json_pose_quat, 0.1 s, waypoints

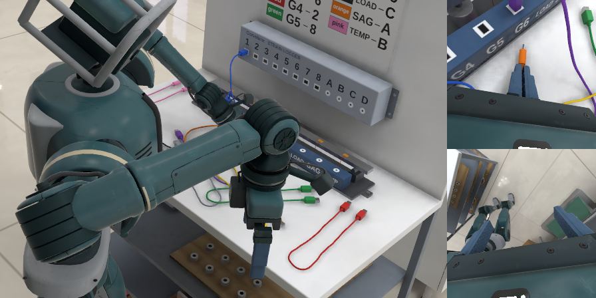R 311 -366 412, 0 0 -100, 0 -100 0, 110. L 423 457 21, 67 -13 -73, -20 -98 -1, 2. Base. Camera 171 -1109 1090, 9 82 -56, 100 -5 8
{"right": {"position": [0.311, -0.366, 0.412], "rotation": [0.000, 1.000, 0.001, 0.000], "gripper": 0.110}, "left": {"position": [0.423, 0.457, 0.021], "rotation": [0.032, 0.926, -0.096, 0.363], "gripper": 0.002}, "base": [0.000, 0.000, 0.000]}

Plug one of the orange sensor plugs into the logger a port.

{"right": {"position": [0.312, -0.366, 0.412]}, "left": {"position": [0.423, 0.457, 0.020], "rotation": [0.033, 0.926, -0.096, 0.363], "gripper": 0.015}}
